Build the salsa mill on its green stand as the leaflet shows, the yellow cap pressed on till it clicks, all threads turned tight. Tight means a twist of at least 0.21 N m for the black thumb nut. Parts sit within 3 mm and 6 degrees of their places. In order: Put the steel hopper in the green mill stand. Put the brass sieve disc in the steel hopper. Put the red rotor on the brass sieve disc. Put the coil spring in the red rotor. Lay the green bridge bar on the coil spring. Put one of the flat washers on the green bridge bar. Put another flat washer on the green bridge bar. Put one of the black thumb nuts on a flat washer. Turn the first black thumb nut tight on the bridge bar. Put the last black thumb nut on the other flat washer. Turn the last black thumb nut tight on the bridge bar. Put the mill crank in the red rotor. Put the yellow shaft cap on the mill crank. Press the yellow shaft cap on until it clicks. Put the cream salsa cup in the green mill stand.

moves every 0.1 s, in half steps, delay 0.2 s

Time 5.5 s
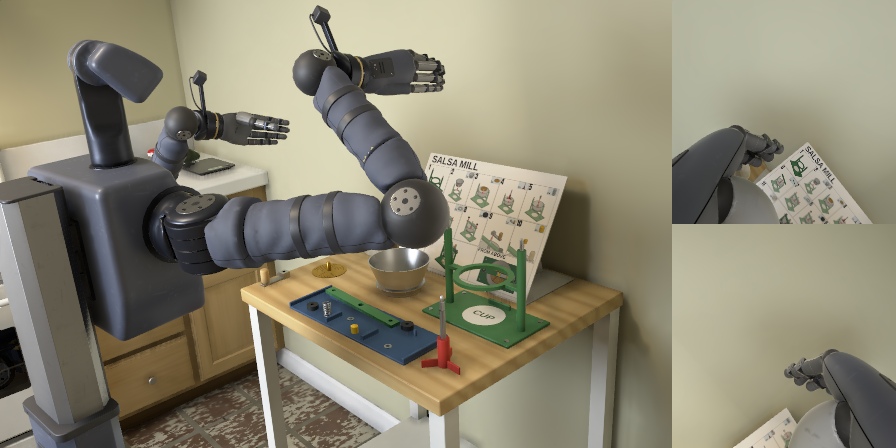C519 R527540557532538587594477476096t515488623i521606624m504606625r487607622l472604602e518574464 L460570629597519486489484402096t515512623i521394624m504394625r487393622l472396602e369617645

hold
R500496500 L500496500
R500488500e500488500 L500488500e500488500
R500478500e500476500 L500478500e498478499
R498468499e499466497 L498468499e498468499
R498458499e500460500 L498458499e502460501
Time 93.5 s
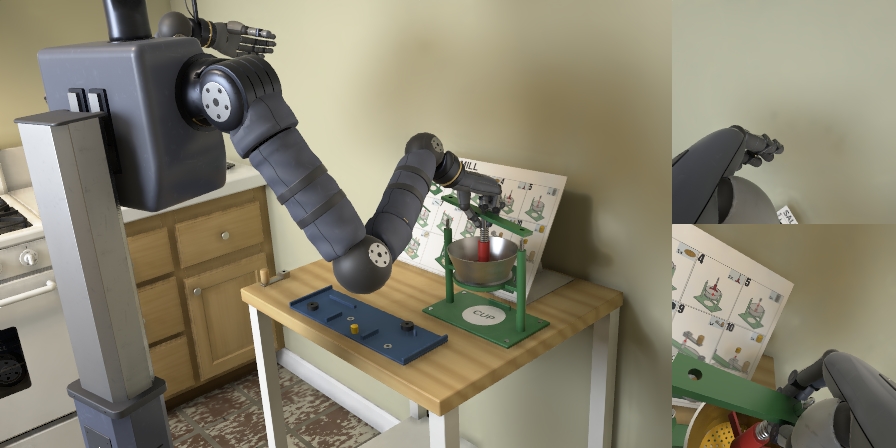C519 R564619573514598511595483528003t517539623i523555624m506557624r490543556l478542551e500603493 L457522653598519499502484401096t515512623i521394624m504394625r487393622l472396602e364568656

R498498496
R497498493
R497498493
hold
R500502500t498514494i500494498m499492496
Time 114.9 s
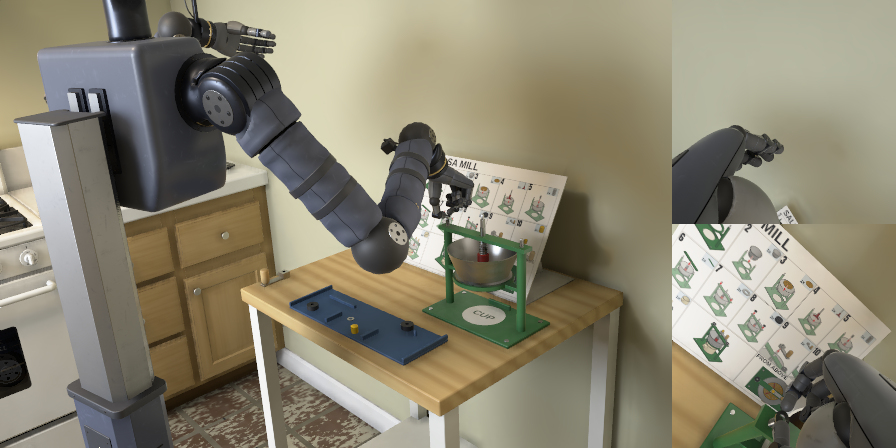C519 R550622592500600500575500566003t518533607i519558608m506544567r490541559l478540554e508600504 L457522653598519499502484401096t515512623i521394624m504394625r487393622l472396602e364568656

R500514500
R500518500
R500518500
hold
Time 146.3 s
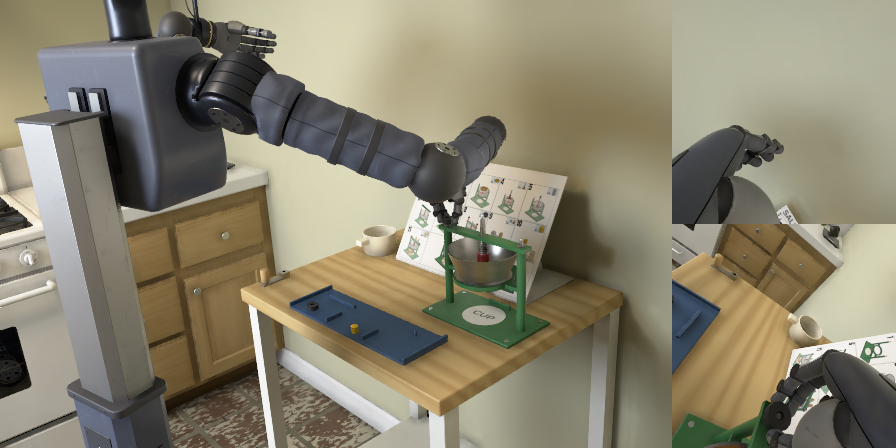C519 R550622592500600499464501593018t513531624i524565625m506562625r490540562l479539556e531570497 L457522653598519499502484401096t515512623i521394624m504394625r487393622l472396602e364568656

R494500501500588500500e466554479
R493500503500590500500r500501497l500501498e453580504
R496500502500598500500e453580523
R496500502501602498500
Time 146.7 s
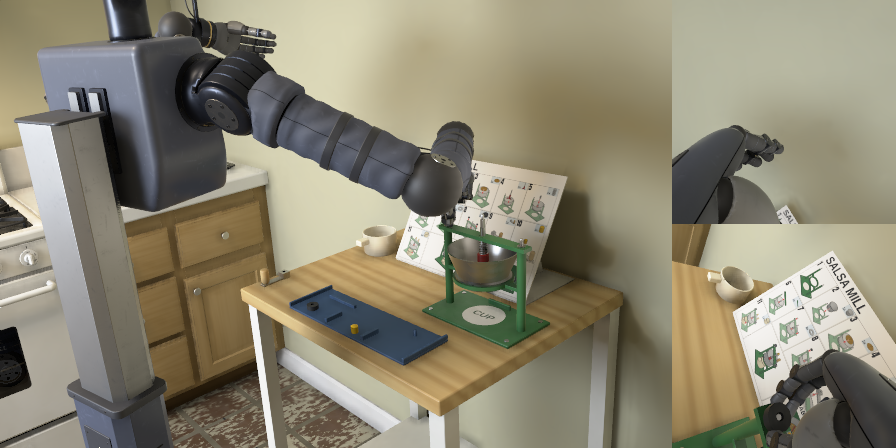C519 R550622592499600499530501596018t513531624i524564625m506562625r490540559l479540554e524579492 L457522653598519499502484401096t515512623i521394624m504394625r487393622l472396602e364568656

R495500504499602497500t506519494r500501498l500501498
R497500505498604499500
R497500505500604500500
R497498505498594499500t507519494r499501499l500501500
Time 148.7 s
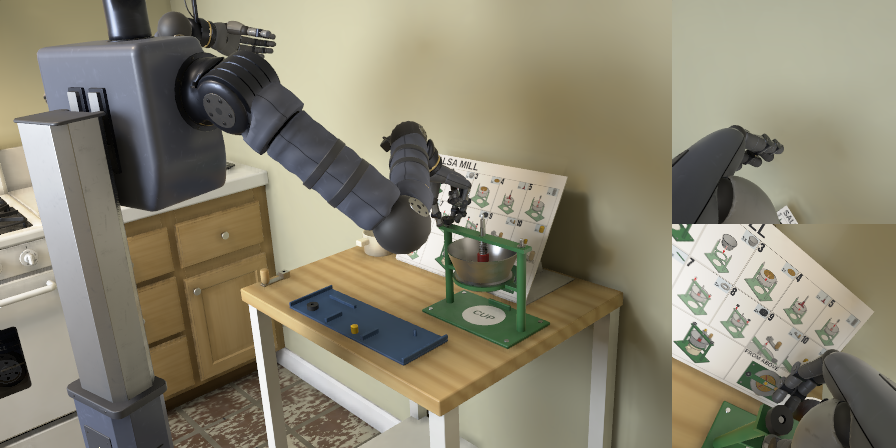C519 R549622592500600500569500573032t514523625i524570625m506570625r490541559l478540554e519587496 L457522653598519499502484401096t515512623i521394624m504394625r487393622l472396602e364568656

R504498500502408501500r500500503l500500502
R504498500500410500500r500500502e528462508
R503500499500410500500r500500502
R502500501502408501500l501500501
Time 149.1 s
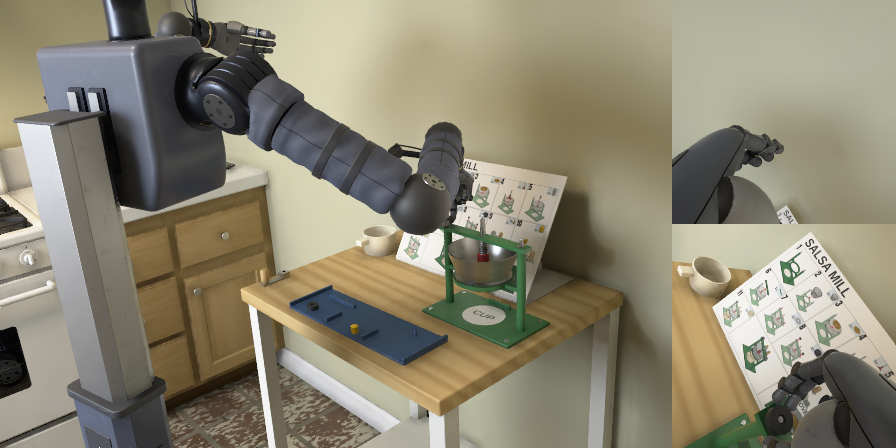C519 R549622592500600499506501600032t514523625i524570625m506570625r490541564l478540557e526577493 L457522653598519499502484401096t515512623i521394624m504394625r487393622l472396602e364568656

R501500503502404501500r500500502l501500501
R499500502500404500500
R498498503500408500500l500500501
R498498503500424500500l500499501
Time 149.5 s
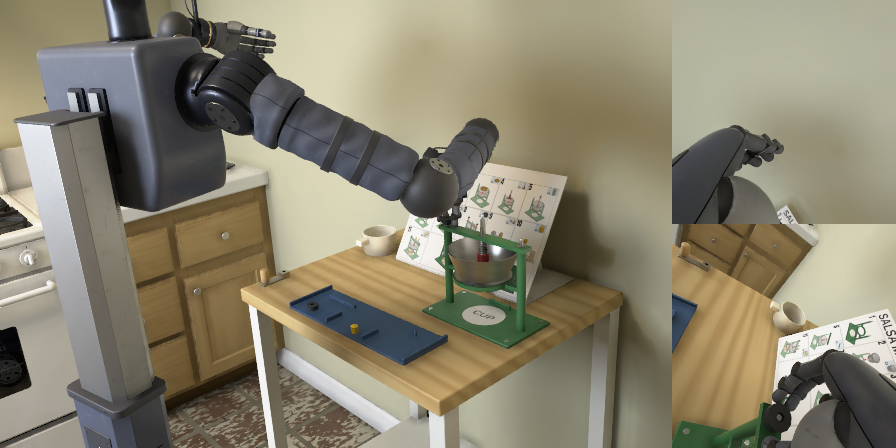C519 R550622592500600500440500580032t514523625i524570625m506570625r490541566l479540559e529576507 L457522653598519499502484401096t515512623i521394624m504394625r487393622l472396602e364568656

R499498502500444500500e509480557
R501500498500470500500
hold
hold
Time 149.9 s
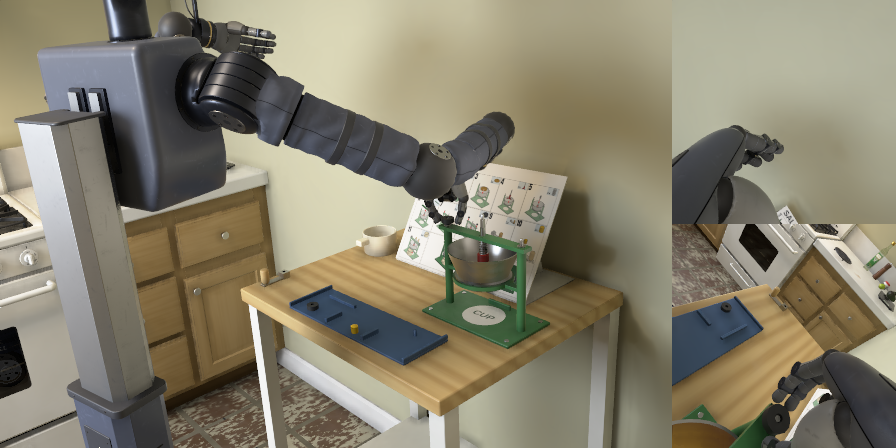C519 R549621593500600500413500549032t514523625i524570625m506570625r490541566l478539560e531573519 L457522653598519499502484401096t515512623i521394624m504394625r487393622l472396602e364568656

hold
R499500502500506500500t501506500i500495500m500495500
R499500502498518499500t501513500i500488500m500488500
R500500500498550499500m500488500
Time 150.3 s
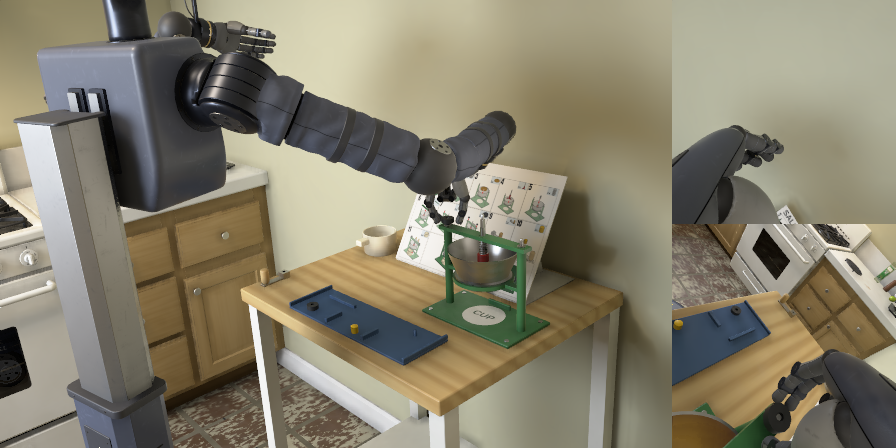C519 R550622593500600500413499549030t515524625i524569625m506569625r490541566l478539560e531573519 L457522653598519499502484401096t515512623i521394624m504394625r487393622l472396602e364568656

R500502496500580500500t500505498i499499499m500500499r500500499
R499502494502594501500t502512495i498496497m500501498r500500497l501501498
R500502496500598500500t505519492i498493496m500497496
R498500499500596500500t505517494m500494497r500500497l501501497
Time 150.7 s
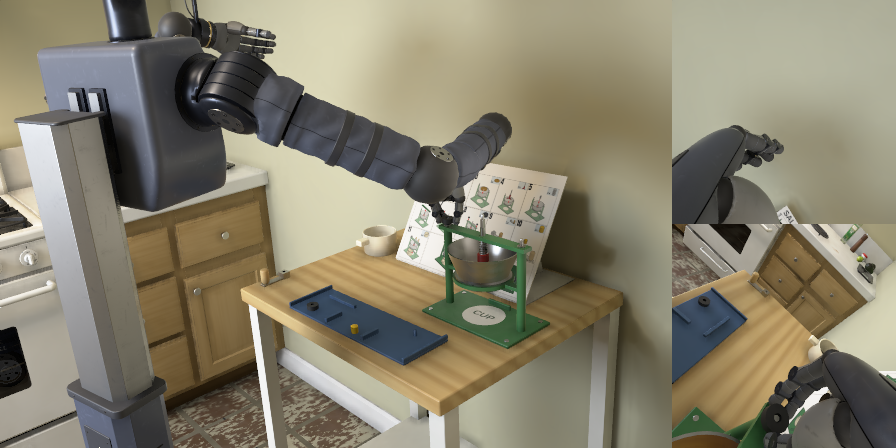C519 R550622593500600499441501580020t513529625i524565626m506562625r490541566l478539560e529575504 L457522653598519499502484401096t515512623i521394624m504394625r487393622l472396602e364568656

R494498501501594498500t505517495i498488497m500492497r500500497e476518448
R493498503501594498500l501500498e455560474
R496498502503598499500i498489497r500500497l500500498e451570496
R496498502501600498500t507518494m500494498l500500498
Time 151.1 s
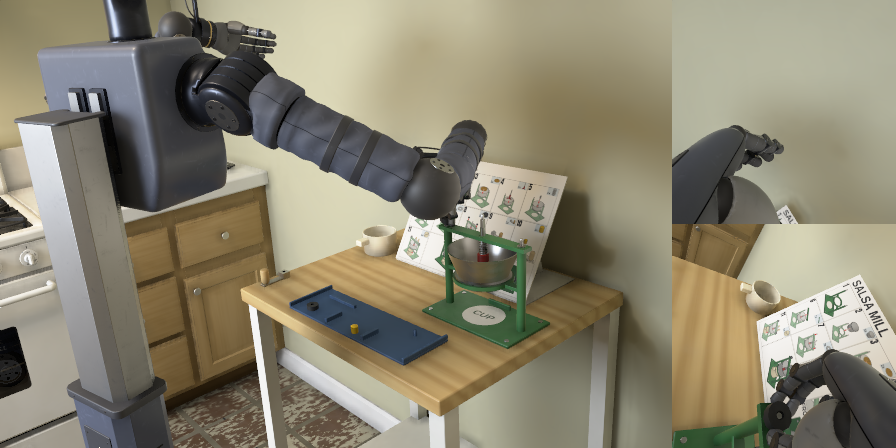C519 R550622592500600499508501600018t513531623i524565625m506562624r490541562l479540556e524580493 L457522653598519499502484401096t515512623i521394624m504394625r487393622l472396602e364568656

R496498502500598500500
R496498502500598500500r500501497l500501498
R495498504499598497500
R497498505499600497500
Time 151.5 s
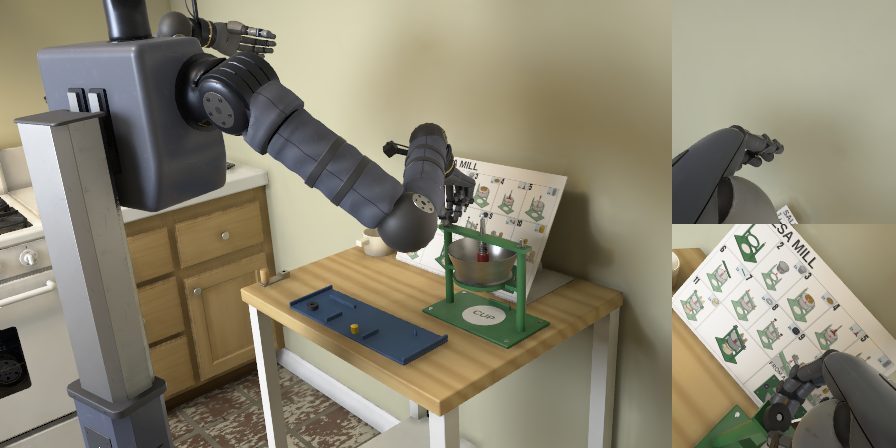C519 R549622591499600500579501562018t513530624i524564625m506562624r490541560l479540554e516592499 L457522653598519499502484401096t515512623i521394624m504394625r487393622l472396602e364568656

R497498505500598500500r500501498l500501498
R499498506500580500500
R499498506498560499500
R499498506498534499500
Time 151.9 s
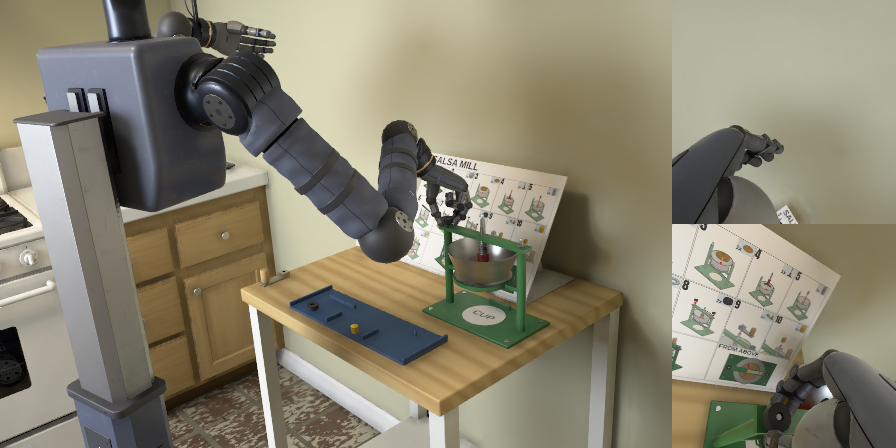C519 R549622591499600501600501504018t513530624i524564625m506562624r490542557l478541552e508600516 L457522653598519499502484401096t515512623i521394624m504394625r487393622l472396602e364568656

Rt507518495r500501499
R500498504500502500500
hold
Rt506515496i498492498m499496499
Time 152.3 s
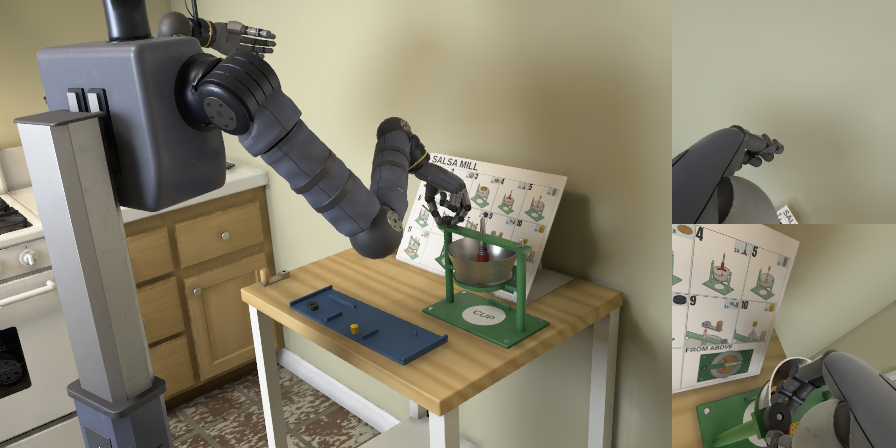C519 R549622591500600500599500483018t514530624i524564625m506562624r490543556l478542551e507601521 L457522652598519499502484401096t515512623i521394624m504394625r487393622l472396602e364568656

R500498507500494500500t502506498i499497499m500498499
R500498507500486500500t500499500i500501500m500501500
R501498506500456500500t500498500i501502500m501502500
R502498504500422500500t500497500i501503500m500503500
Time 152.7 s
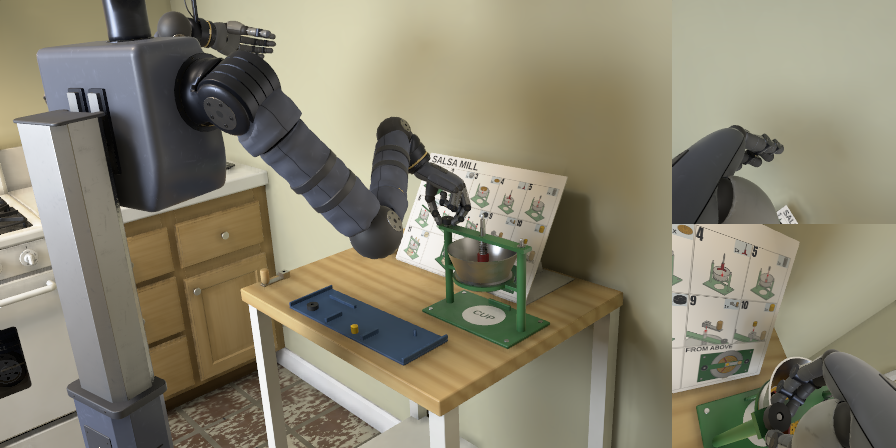C519 R549622592500600500599500487020t513529624i524566625m506562624r490543556l478542551e507600520 L457522653598519499502484401096t515512623i521394624m504394625r487393622l472396602e364568656

R501500503500406500500t501497500i500503500m500503500e533470408
R500500500502404501500i500502500m500503500
R499500497502404501500t500498500
R501500498502404501500m500501500
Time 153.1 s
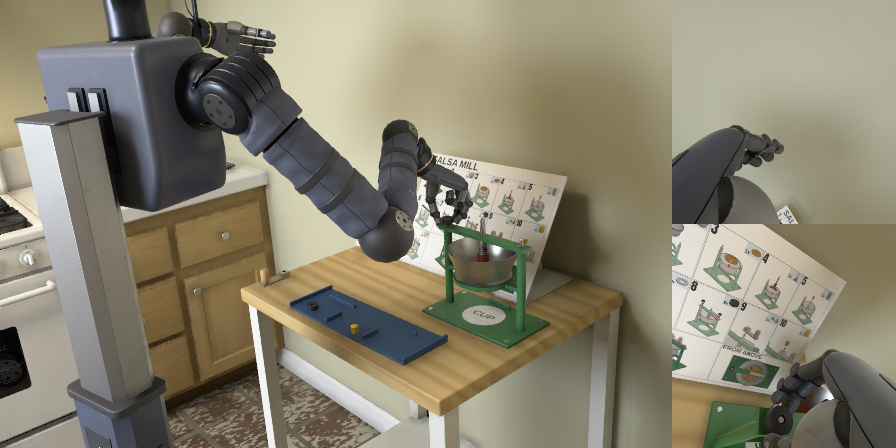C519 R549622593500600499587501550028t514525624i524569625m506566625r490543556l478542551e514595503 L457522653598519499502484401096t515512623i521394624m504394625r487393622l472396602e364568656

R503500499502404501500m500501500r500499502l500499501
R502498501502404501500t501500500m500501500r500497503l501497503
R502498501502404501500t501500500m500502500r500498506l500499504
R503500499502404501500i499501500r500499504l500499503
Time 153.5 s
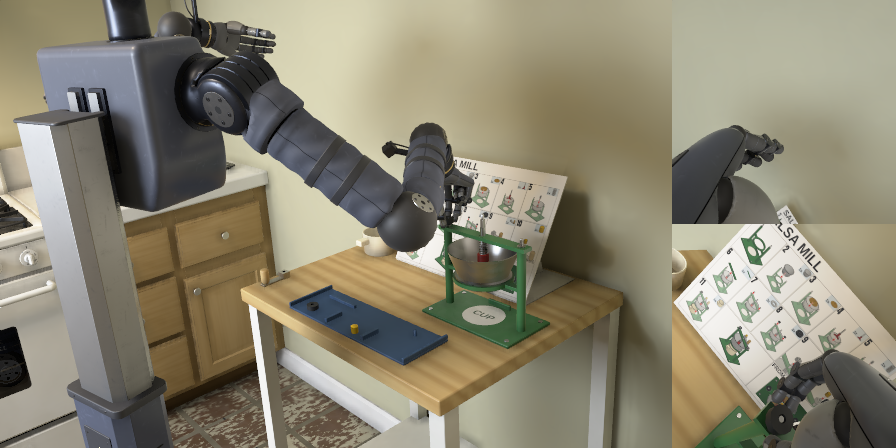C519 R549622592500600499532501595029t514524624i524569625m506568625r490541557l478540552e521584493 L457522653598519499502484401096t515512623i521394624m504394625r487393622l472396602e364568656

R503500499502404501500r500500503l500500502
R502500501500404500500r500501504l500500503
R501500503500402500500
R500498504502404501500l500501503
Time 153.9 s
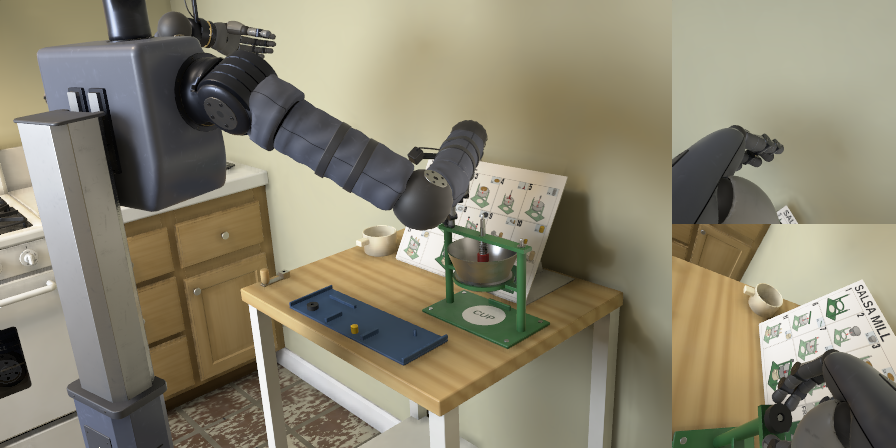C519 R549622592500600500470500595031t515524624i523570625m506569625r490540562l478540555e526579501 L457522653598519499502484401096t515512623i521394624m504394625r487393622l472396602e364568656

R498498503502420501500r500500502l501500502
R500498500500442500500r500499502l501499502
R499498497498468499500r500499501l501499501
R498498499498488499500
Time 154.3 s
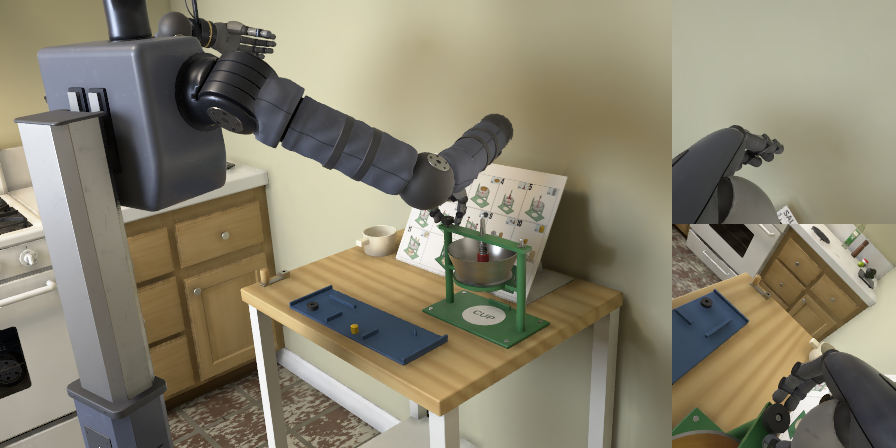C519 R549622593499600500419499558031t515524624i523570625m506570625r490541565l478540559e529576518 L457522653598519499503484401096t515512623i521394624m504394625r487393622l472396602e364568656

hold
hold
R500502500500506500500t500502500i500497500m500498500
R500502500500518500500t500511500i500488500m500489500
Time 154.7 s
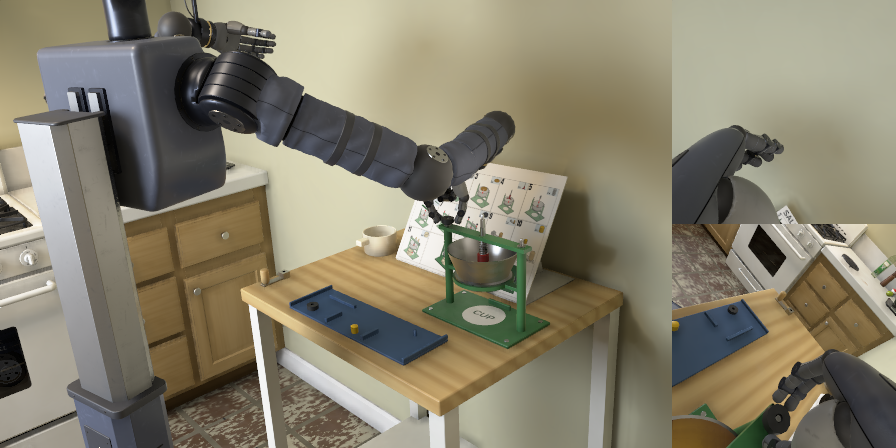C519 R549621593500600500413500550031t515524624i523570625m506570625r490540566l479539559e529575520 L457522653598519499502484401096t515512623i521394624m504394625r487393622l472396602e364568656

R501500498500550500500
R502500497501582498500t500503500i500497500m500498500
R500500496501596498500t502506498i499498498m500503499r500500499l500500499
R499500497500598500500t504513495i498495496m500499497r500500497l500500497
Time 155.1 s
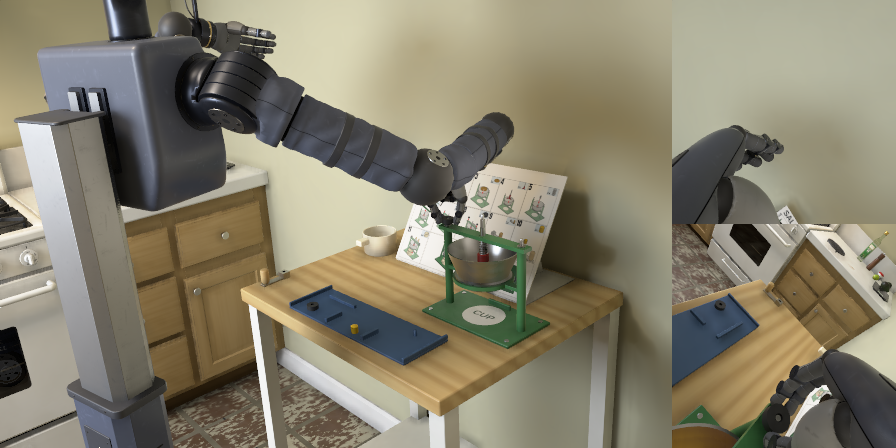C519 R550622593500600499430500571020t513528625i524564627m506562625r490540566l479539559e528578509 L457522653598519499502484401096t515512623i521394624m504394625r487393622l472396602e364568656

R500500500502596501500t505517494i498492497m499494497l501500497
R499500502503594499500r500500497e475520449
R496498502501596498500t504517495i499489497m500492498r500500497l501501498e464542475
R496498502500598500500i499488497l500500498
